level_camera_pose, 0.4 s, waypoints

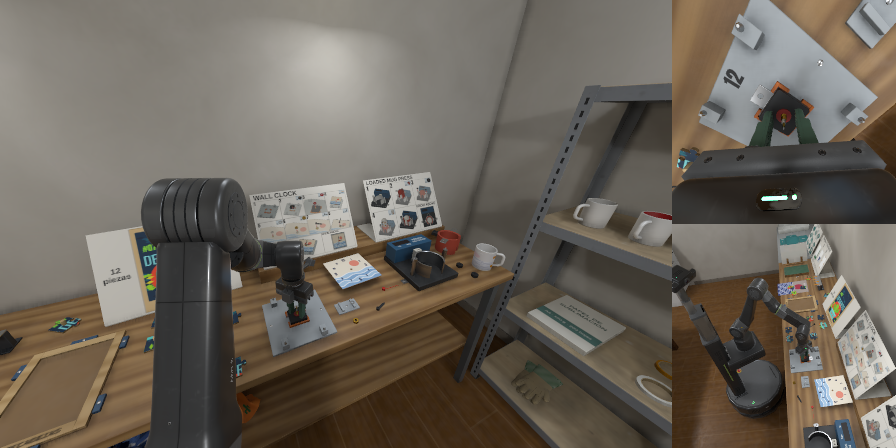R -129 597 568, 0 100 0, 90 0 -44, 31. Base. Camera 633, 0 44 90, 100 0 0
R468649392500600500590500456031 B500500500

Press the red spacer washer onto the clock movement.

R468647393500600500590500456036
